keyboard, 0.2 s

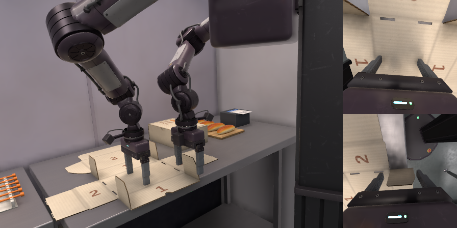R 33 327 769, 0 100 0, 59 0 -81, 92. L -134 352 777, 0 100 0, -59 0 81, 100. Base. Camera 367, -1 20 98, 100 7 0

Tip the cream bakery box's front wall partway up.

R> a8 r22 w10 L> f1
